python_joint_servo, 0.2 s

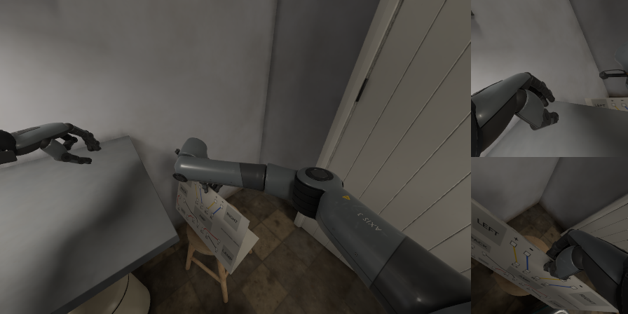R joints 81 11 -74 72 64 -95 118, 586 118 717, -23 21 -95, 69 -65 -31, 0, tips 16 43 122, 24 56 124, 6 56 124, -13 56 120. L joints 46 147 -65 133 27 10 98, 489 400 968, 42 -16 -89, -90 2 -43, 22, tips 17 -28 123, 25 -66 125, 6 -66 124, -13 -40 66. Torso joints 440. Base. Head 0 36. Camera 138 0 1211, 81 0 -59, 0 -100 0
right.servo_j([1.410, 0.199, -1.299, 1.253, 1.114, -1.657, 2.064])
right.gripper.move(0.000)
right.move_thumb(0.016, 0.043, 0.122)
right.move_index(0.024, 0.056, 0.124)
right.move_middle(0.006, 0.056, 0.124)
right.move_ring(-0.013, 0.056, 0.120)
left.servo_j([0.798, 2.563, -1.139, 2.314, 0.480, 0.181, 1.713])
left.gripper.move(0.022)
left.move_thumb(0.017, -0.028, 0.123)
left.move_index(0.025, -0.066, 0.125)
left.move_middle(0.006, -0.066, 0.124)
left.move_ring(-0.013, -0.040, 0.066)
torso.move(0.440)
base.move(0.000, 0.000, 0.000)
head.move(0.002, 0.629)

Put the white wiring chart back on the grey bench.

right.servo_j([1.425, 0.198, -1.279, 1.273, 1.125, -1.688, 2.076])
right.move_thumb(0.024, 0.078, 0.102)
right.move_index(0.022, 0.033, 0.112)
right.move_middle(0.006, 0.045, 0.119)
right.move_ring(-0.014, 0.054, 0.119)
left.servo_j([0.799, 2.564, -1.140, 2.315, 0.480, 0.181, 1.712])
left.move_index(0.025, -0.067, 0.125)
